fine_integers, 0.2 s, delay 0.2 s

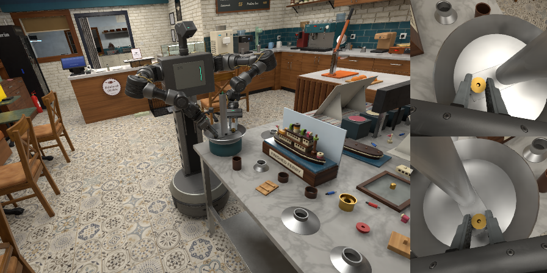R 524 3 123, 17 59 -79, 96 -27 0, 25. L 517 122 122, 54 -29 -79, -48 -88 0, 24. Base. Camera 1598 -412 680, -85 28 -44, 35 93 -9
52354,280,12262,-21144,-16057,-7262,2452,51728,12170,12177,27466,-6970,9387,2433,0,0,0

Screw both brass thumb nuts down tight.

52275,283,12244,-25969,-9784,-8841,1422,51737,12228,12053,23430,-13478,7964,1369,-8,0,-3
